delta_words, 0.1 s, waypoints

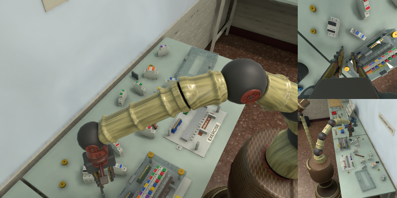R -152 843 375, 0 100 1, 94 -1 35, 27. Base. Camera 975, 0 74 67, 100 0 0

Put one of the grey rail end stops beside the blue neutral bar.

R left 20 down 32 near 23 ccw 1 B500500500
